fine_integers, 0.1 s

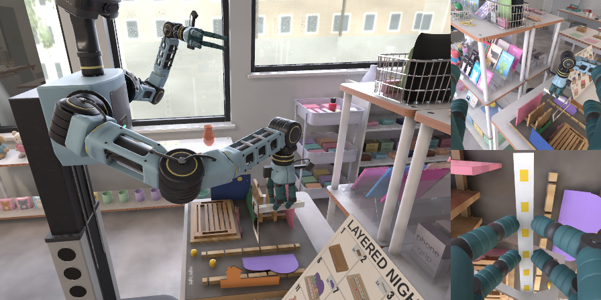R 571 -200 161, 0 0 -100, 7 -100 0, 9, tips 19 -13 130, 19 12 130, -19 12 130, -19 -12 130. L 416 267 584, 67 -72 -19, -71 -70 10, 112, tips 19 66 131, 19 -66 131, -19 -66 131, -19 66 131. Base. Camera 352 -891 637, 8 92 -39, 99 -10 -2
57091,-20003,16131,31378,1161,40,876,1858,-1286,13025,1857,1209,13021,-1857,1245,13038,-1857,-1244,13049,41604,26712,58446,19386,-7209,15226,11170,1857,6612,13103,1857,-6615,13100,-1857,-6615,13100,-1857,6615,13100,0,0,0

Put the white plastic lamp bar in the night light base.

56929,-19879,17085,31363,1365,22,0,1858,-439,12673,1857,-222,12344,-1857,-215,12346,-1857,244,12342,41610,26709,58442,19385,-7219,15236,11170,1857,6612,13103,1857,-6616,13100,-1857,-6616,13100,-1857,6616,13100,-13,-9,-1
